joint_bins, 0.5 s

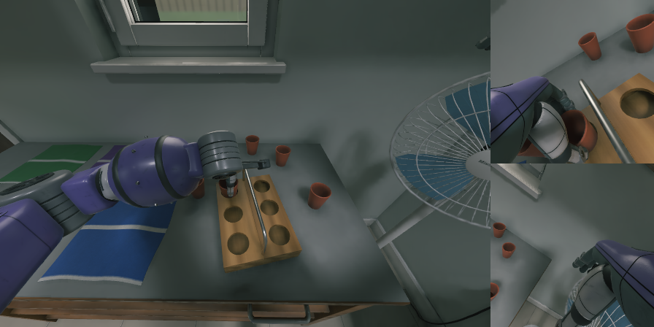R joints 37 120 24 98 114 -77 19, 444 -376 1222, 0 0 -100, 100 0 0, 96, tips 15 -12 123, 21 106 124, 4 106 125, -13 107 122. L joints 97 29 -74 117 35 -102 86, 511 49 876, 0 0 -100, -98 -20 0, 47, tips 15 -13 124, 23 -75 125, 6 -76 125, -10 -43 56. Torso joints 363. Base. Head 0 42. Camera 189 0 1249, 74 0 -67, 0 -100 0

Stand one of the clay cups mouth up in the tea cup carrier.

128 128 128 128 128 128 128 255 128 128 128 128 128 128 128 128 128 128 128 128 128 128 128 128 128 128 128 143 127 143 130 129 119 129 128 119 130 128 128 128 128 128 128 128 128 128
